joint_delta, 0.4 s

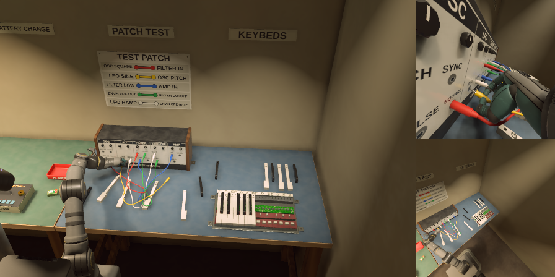R joints -14 38 4 76 -73 72 143, 636 -13 40, 55 -29 -78, -2 -94 34, 0, tips 15 29 90, 16 45 92, 6 38 52. Torso joints 378. Base. Camera -783 -554 1244, 81 7 -58, 9 -100 0

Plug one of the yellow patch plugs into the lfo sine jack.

R501508500486501501494499t502516492i503485490m500500500 B500500500
